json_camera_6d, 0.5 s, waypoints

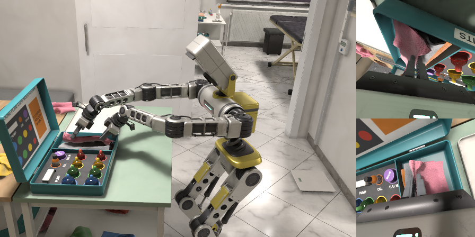R -519 85 1767, -61 76 20, -1 -27 96, 6. L -373 92 1768, -65 60 46, 0 60 -80, 6. Base. Camera 955, 5 -90 -43
{"right": {"position": [-0.519, 0.085, 1.767], "rotation": [-0.791, -0.586, -0.174, -0.014, -0.268, 0.963], "gripper": 0.006}, "left": {"position": [-0.373, 0.092, 1.768], "rotation": [0.756, 0.521, 0.395, 0.000, 0.604, -0.797], "gripper": 0.006}, "base": [0.000, 0.000, 0.000]}

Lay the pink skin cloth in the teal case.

{"right": {"position": [-0.522, 0.104, 1.763], "rotation": [-0.768, -0.617, -0.171, -0.017, -0.247, 0.969], "gripper": 0.005}, "left": {"position": [-0.371, 0.112, 1.765], "rotation": [0.761, 0.528, 0.377, 0.001, 0.580, -0.814], "gripper": 0.004}, "base": [0.000, 0.000, 0.000]}
